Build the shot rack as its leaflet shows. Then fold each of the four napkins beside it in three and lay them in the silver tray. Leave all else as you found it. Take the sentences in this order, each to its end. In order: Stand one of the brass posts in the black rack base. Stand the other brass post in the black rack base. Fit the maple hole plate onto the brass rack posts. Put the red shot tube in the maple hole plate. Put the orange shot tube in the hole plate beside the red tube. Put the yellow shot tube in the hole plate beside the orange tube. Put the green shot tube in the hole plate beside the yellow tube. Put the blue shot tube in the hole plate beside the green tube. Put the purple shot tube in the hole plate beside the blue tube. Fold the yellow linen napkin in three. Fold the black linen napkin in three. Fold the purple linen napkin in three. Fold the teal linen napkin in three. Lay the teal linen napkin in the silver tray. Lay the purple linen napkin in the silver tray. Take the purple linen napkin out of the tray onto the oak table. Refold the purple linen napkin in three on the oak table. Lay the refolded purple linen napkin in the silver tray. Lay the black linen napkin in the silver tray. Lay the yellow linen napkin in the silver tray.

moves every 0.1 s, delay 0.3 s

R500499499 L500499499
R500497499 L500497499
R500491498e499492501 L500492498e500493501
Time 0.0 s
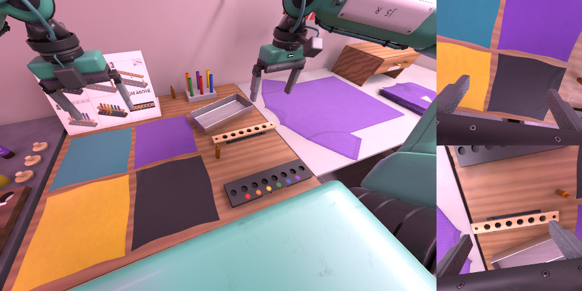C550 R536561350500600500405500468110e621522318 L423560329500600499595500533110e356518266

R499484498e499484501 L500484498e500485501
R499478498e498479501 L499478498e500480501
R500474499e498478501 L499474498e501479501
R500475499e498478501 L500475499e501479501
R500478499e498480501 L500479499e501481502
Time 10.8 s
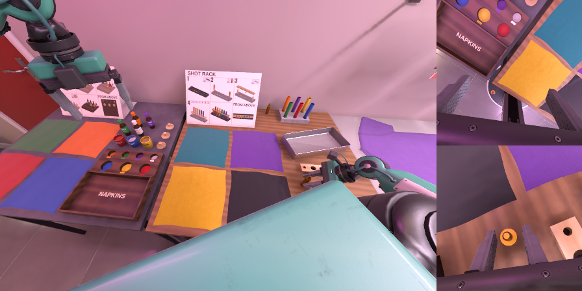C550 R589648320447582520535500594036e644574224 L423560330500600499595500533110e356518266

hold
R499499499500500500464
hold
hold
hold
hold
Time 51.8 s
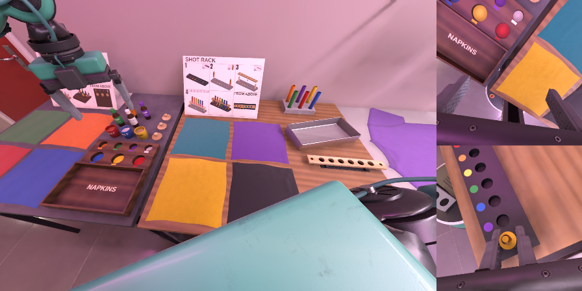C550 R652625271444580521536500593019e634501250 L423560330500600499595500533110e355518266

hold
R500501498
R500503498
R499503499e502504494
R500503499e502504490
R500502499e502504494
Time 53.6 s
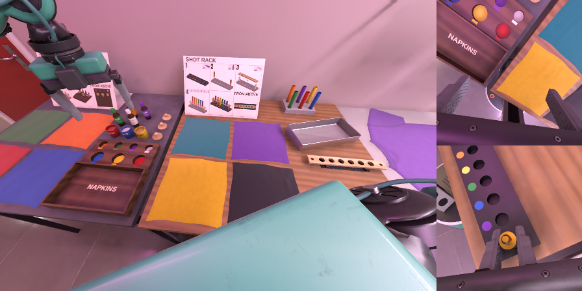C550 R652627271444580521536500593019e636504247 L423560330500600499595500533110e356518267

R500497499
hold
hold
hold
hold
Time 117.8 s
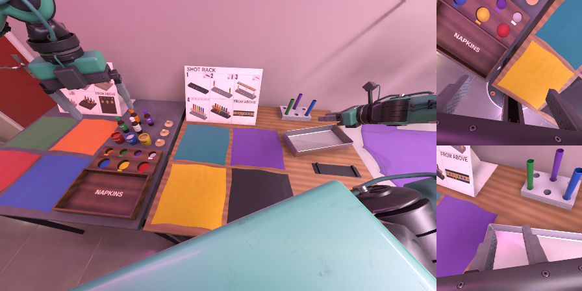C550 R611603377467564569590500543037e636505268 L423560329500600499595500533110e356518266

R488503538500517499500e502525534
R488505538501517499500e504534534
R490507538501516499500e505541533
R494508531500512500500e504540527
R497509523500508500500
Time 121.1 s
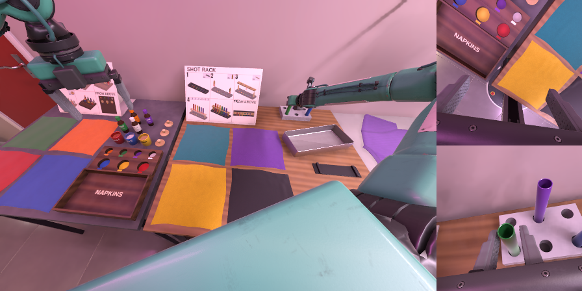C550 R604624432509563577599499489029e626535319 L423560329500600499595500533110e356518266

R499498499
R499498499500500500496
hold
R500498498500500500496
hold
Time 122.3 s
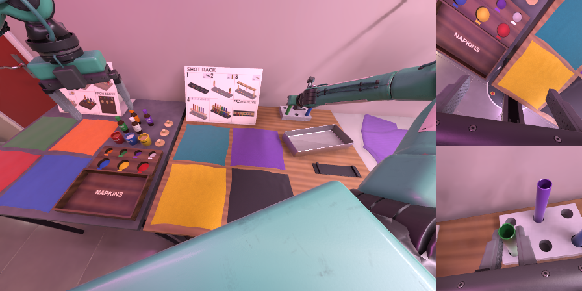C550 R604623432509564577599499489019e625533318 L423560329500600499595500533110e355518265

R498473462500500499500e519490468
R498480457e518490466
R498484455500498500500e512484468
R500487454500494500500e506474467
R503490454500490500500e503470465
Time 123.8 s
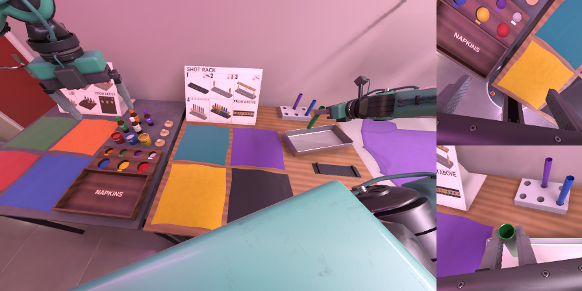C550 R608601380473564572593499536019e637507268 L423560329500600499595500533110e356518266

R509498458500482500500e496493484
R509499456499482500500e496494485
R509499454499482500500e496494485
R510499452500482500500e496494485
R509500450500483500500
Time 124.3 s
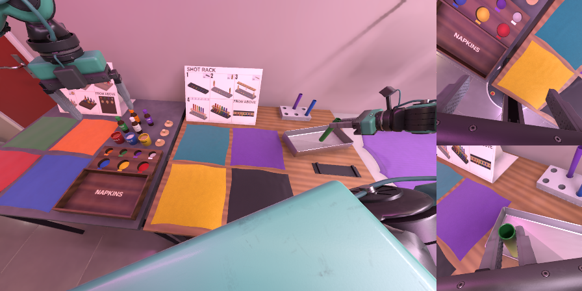C550 R613600359452564560577499563019e635503256 L423560329500600499595500533110e355518266

R509500449500483500500
R508500449500484499500
R508500449499485499500e493493488
R507500449499485500500e493492491
R507500449500486500500e492490495
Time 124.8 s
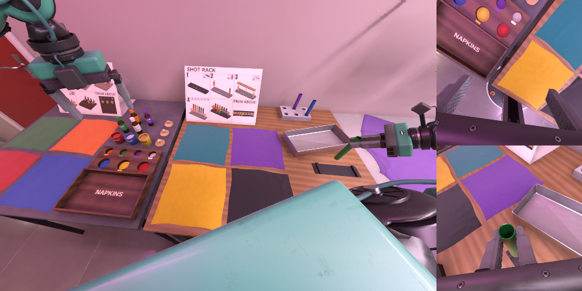C550 R618601333435564542554499584019e633501246 L423560329500600499595500533110e355518266

R508500449500486499500e492491494
R508500448500486499500e494494492
R508501448500486500500e495496490
R507501449499487500500e495496490
R504502451499490499500e493495488
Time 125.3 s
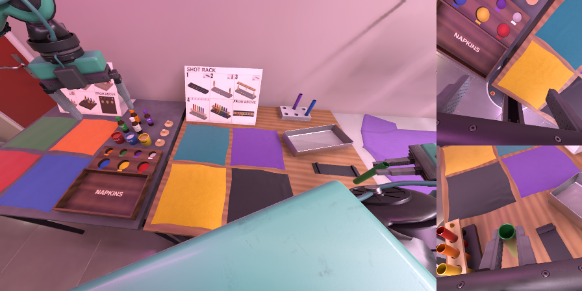C550 R621602306427564524530499595019e629497239 L423560330500600499595500533110e355518266

R501503454499494499500e492495487
R499504464e493497489
R499503475e495498493
R500501487e497498497
R500499495e499499500
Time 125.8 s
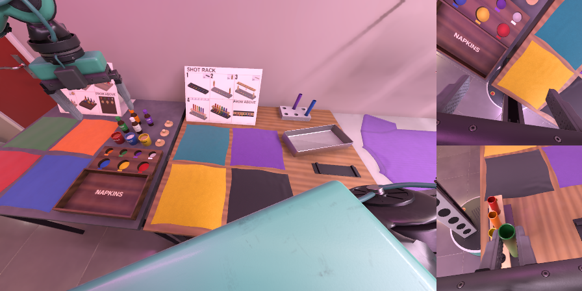C550 R623603280424564510512499599019e625495231 L423560330500600499595500533110e355518266

Re500499501
hold
hold
hold
R499500499
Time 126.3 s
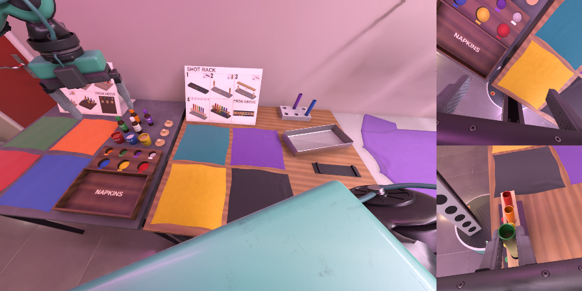C550 R623604273424564509511500599019e624494229 L423560330500600499595500533110e356518266

hold
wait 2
R499500498501500500500
hold
R500501499
R500502499
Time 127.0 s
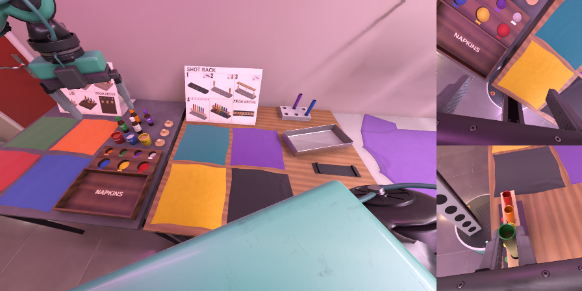C550 R623604273424564509511499599019e624494229 L423560330500600499595500533110e356518267

R499504499
R499506498
R500508498
R500510499
R500512499
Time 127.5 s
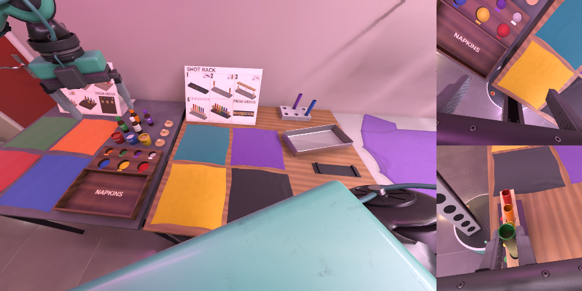C550 R623606273424564509511499599019e625495229 L423560330500600499595500533110e356518267

R499513499
R500514499
R500515499
R499515499
R499514499e508509507
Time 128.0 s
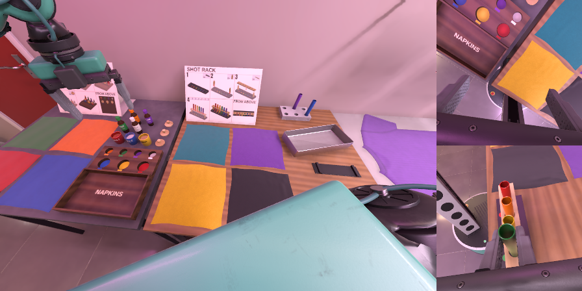C550 R623613273424564509511499599019e629499230 L423560330500600499595500533110e355518267

R500511499
R500508499
R499506499
R499505499
R500505499
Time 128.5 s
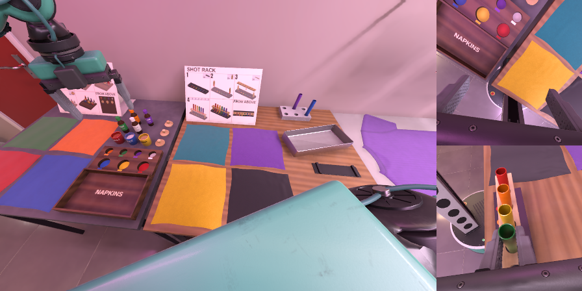C550 R623621273424564509511499599019e633505232 L423560330500600499595500533110e355518266

R500505499
R499503498
R499502498
hold
hold
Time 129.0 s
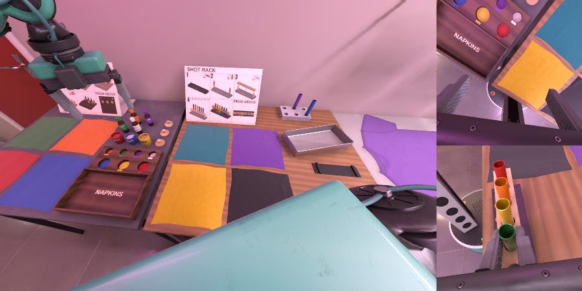C550 R623624273424564509511499599019e635507233 L423560330500600499595500533110e355518267

hold
R499501499500500500518
hold
hold
hold
hold
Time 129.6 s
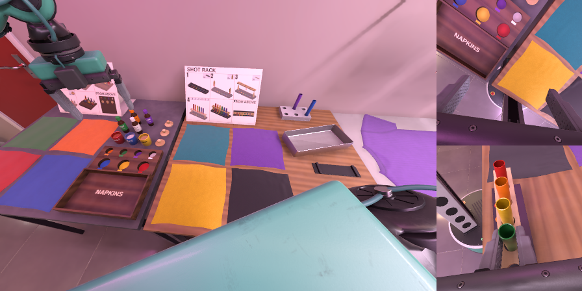C550 R623624273424564510511498599029e635508233 L423560330500600499595500533110e356518267

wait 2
R504494498
R509488498
R513481498
R516476501
R517475515
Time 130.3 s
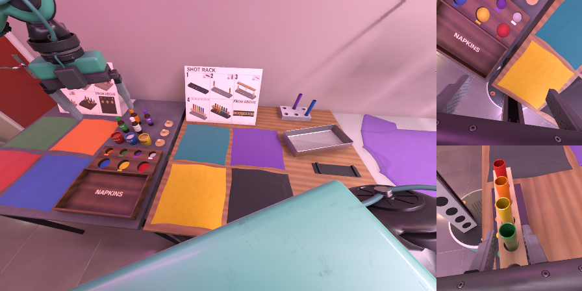C550 R623624273424564509511499599037e635507233 L423560330500600499595500533110e355518266

R514477529e500494515
R510482539
R505485543500501500500
R500487544500505500500
R496489544500508500500
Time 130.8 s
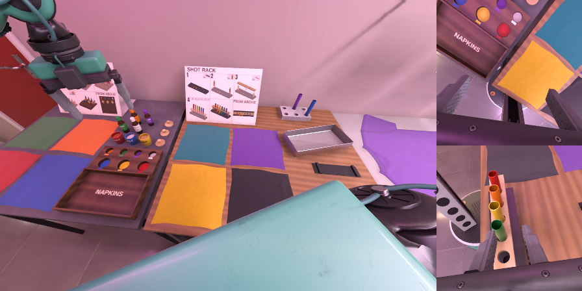C549 R632612280424564509511499599037e632503235 L423560330500600499595500533110e356518267

R490491545500511500500
R487492546500514500500e501499511
R485493546500515501500e500498511
R485494546500516500500e501499510
R487494546501517500500e501500509
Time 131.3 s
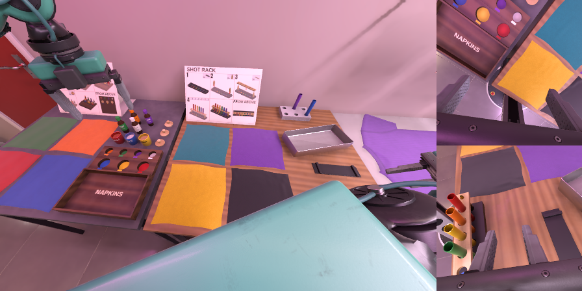C550 R632606304426565517521500598037e634503242 L423560330500600499595500533110e355518266

R489494546501517500500
R490496545500517500500
R492497545500517500500
R495498544500518500500
R497498542500518500500
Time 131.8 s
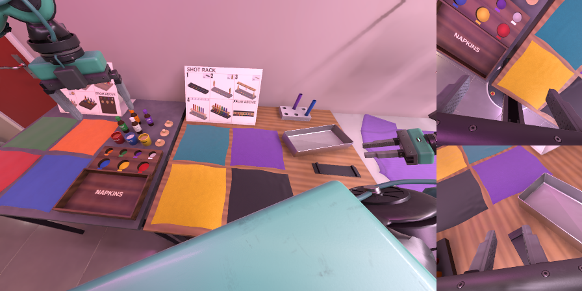C550 R626603331433564537549500587037e635503248 L423560330500600499595500533110e355518266

R499499540501518500500
R501500540501518499500e502504518
R502501539500518499500
R504501538500517499500
R505502537501517500500
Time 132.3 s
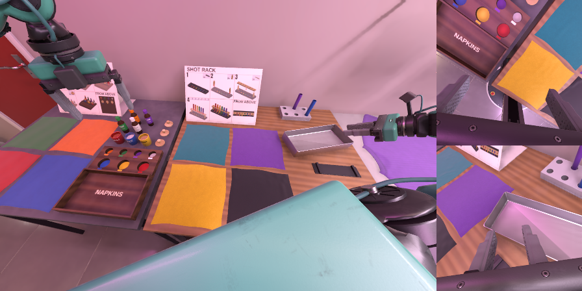C550 R624602355448564556574500568037e637505255 L423560329500600499595500533110e355518266

R506502536501518500500
R506502536500518499500
R506502536500518499500
R506502536500518499500
R506503536500517499500
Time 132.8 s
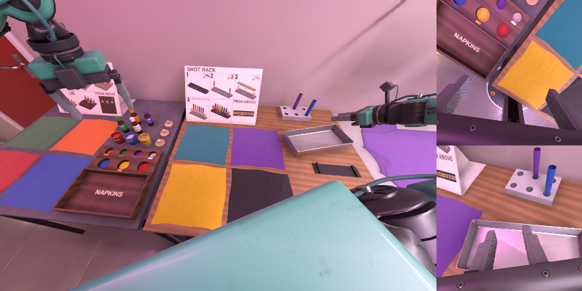C550 R626603376468564570591501541037e638509266 L423560329500600499595500533110e355518266

R506505538501517499500
R507508540501517499500
R507513540501515499500
R505518540500512499500
R504521538501509499500e493527539
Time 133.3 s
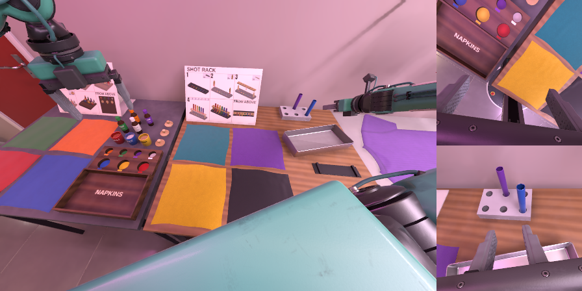C550 R630605397492564576599500510037e636512282 L423560329500600499595500533110e356518266

R503523535501506499500e495533535
R504524530
R503521525500501499500
R502516518
R501510512501500499500
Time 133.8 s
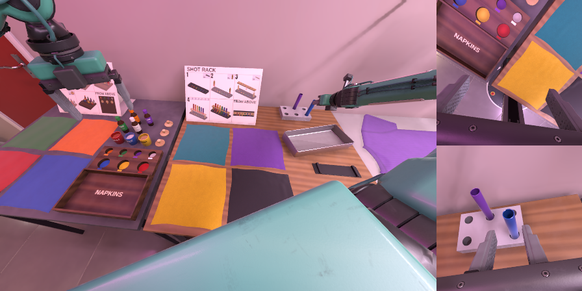C550 R633615419508564577600499490037e632523303 L423560329500600499595500533110e356518266

R501505505
R500500501
hold
R499498498
hold
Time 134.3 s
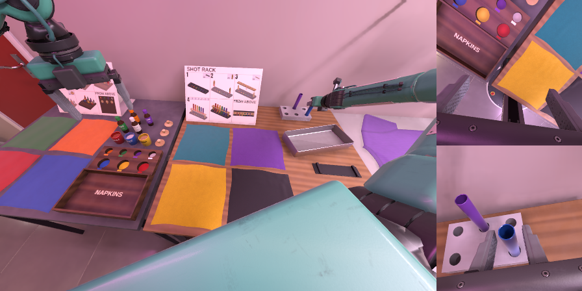C550 R634624429509564577599498489037e629532312 L423560329500600499595500533110e355518265

hold
hold
R500497498
hold
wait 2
R499498499500500500496
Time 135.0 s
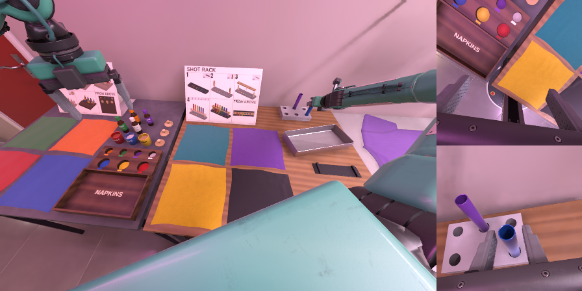C550 R634624429509563577599498489037e629532312 L423560329500600499595500533110e355518266

hold
R500498498500500500496
R500498498
R499498499500500500496
R499498499
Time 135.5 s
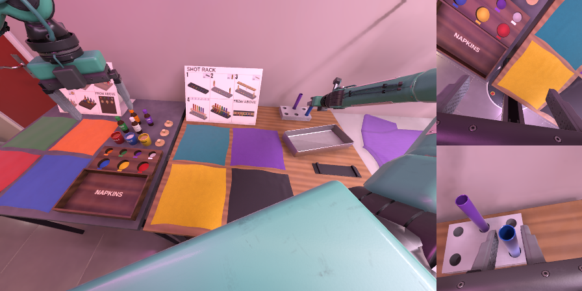C550 R634623429509564577599498489029e629531313 L423560329500600499595500533110e355518266

R499498499500500500496
hold
R500498498500500500496
hold
R499498498501500500496
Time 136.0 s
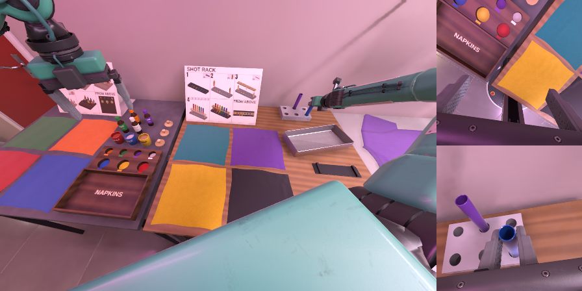C550 R634623429509564576599498489021e629531313 L423560329500600499595500533110e355518266

hold
hold
hold
R500491498
R500481498
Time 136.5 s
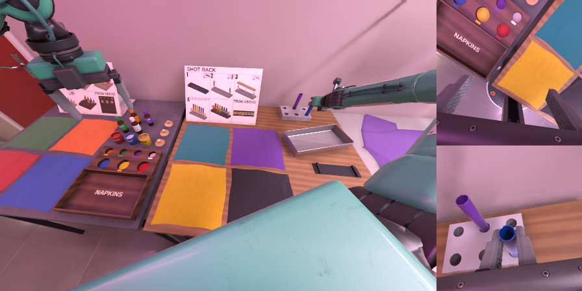C550 R634623429509563577599499489019e630532312 L423560329500600499595500533110e355518266

R499470496
R498463491
R498466478
R498473465
R497480457
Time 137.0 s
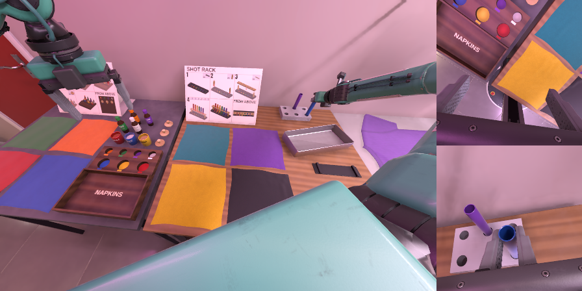C550 R634615428509563577599499489019e628525311 L423560329500600499595500533110e355518265

R496483455499499500500
R494487455499495500500
R492490455500490499500
R491493458500486500500
R491496462499484500500
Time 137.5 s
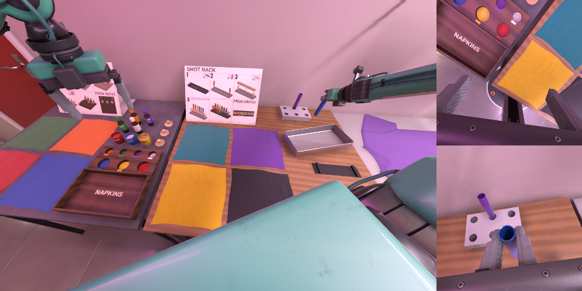C550 R632603409508563577600499491019e631511295 L423560329500600499595500533110e355518266

R490498465499483500500
R490499466500483500500
R490499466500483500500
R490498466499483500500e500495481
R491498466499483500500e498492484
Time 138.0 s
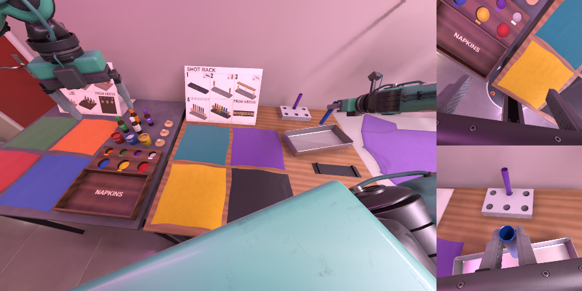C550 R627600390490564576599498514019e636508275 L423560329500600499595500533110e355518266

R491498466500483501500e499495484
R491498465500483501500
R493499464500483500500
R495498462500483500500
R495499460499483500500
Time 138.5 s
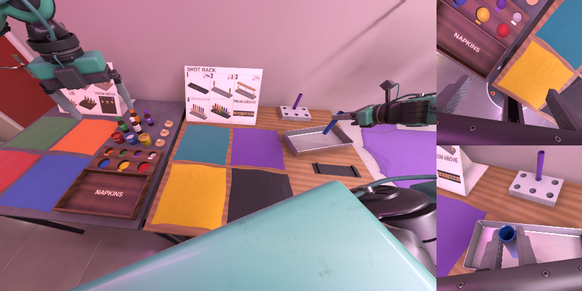C550 R622600370465564568589499547019e637506262 L423560329500600499595500533110e355518266

R497499458499483500500
R499499457500482500500
R502499455500482500500e496494487
R504499453500483500500e495493488
R507499452500484500500e495494487
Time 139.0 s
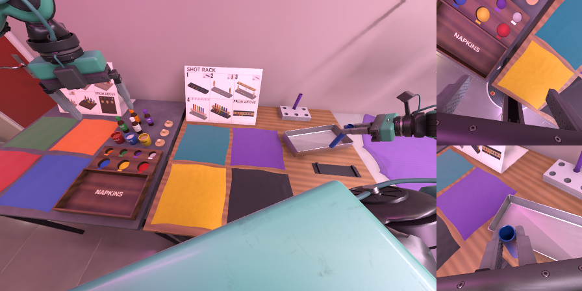C550 R619600350445564554570500571019e636504252 L423560329500600499595500533110e355518266

R509500452500485500500e496496487
R512500453500486499500
R513500453500487499500
R513501453500487500500
R513501453500487500500e496498491
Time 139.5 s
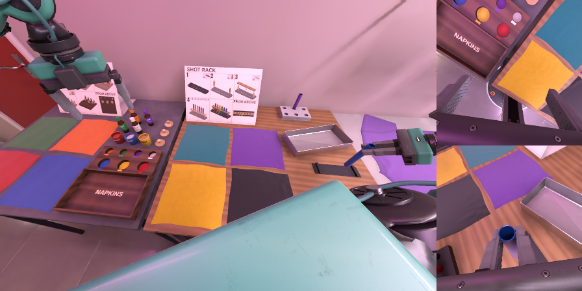C550 R622601324432564536547499588019e633501243 L423560330500600499595500533110e355518266

R514500453500487499500e495496493
R513500453500487499500e496497492
R513501453500488500500e497499491
R512502453500489500500
R507503455499492499500
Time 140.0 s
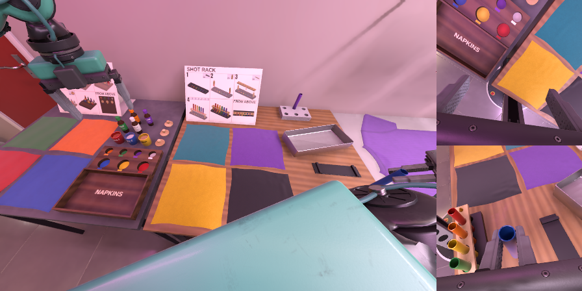C550 R629601299426564520525498597019e631500235 L423560330500600499595500533110e355518266

R503503458499495499500
R499503467
R499502477
R499501488
hold
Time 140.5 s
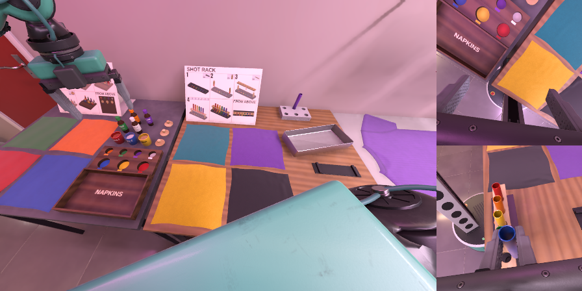C550 R632603276424564510512499599019e628499228 L423560330500600499595500533110e355518267

hold
hold
hold
R500500499
R500501499
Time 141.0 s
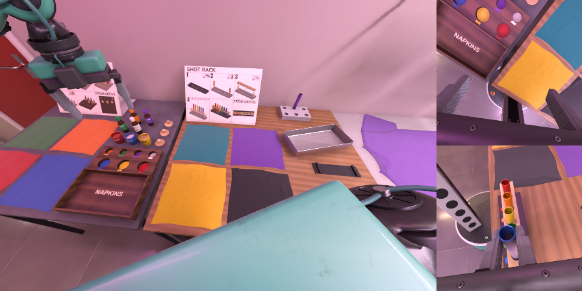C550 R632604272424564509511499599019e627499226 L423560330500600499595500533110e356518267

R499503499
R499504499e503501504
R499505499e503502504
R500508499e504504503
R500510499
R500512499
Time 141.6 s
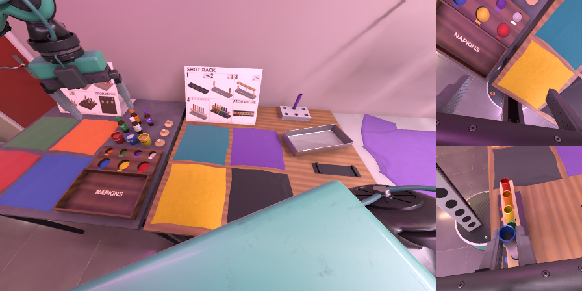C550 R632606272424564509511499599019e628500226 L423560330500600499595500533110e355518267

R499513499
R499514499
R500515499
R500515499
R500514499
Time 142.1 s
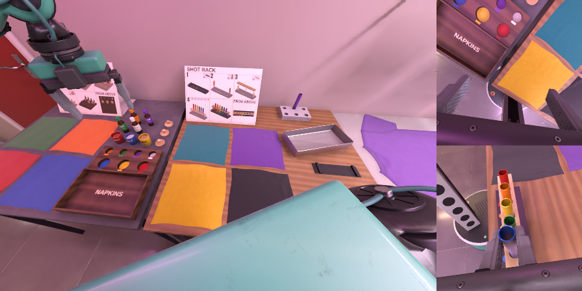C550 R632612272424564509511499599019e631504228 L423560330500600499595500533110e355518267

R499511498
R499508499
R499506499
R500506499
R500505499
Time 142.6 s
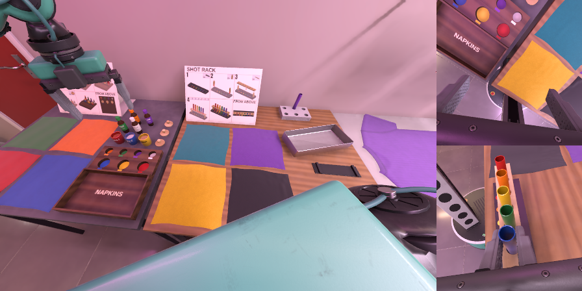C550 R632620272424564509511499599019e634509229 L423560330500600499595500533110e355518266

R499504499
R499503499
R499502499
R500501499
hold
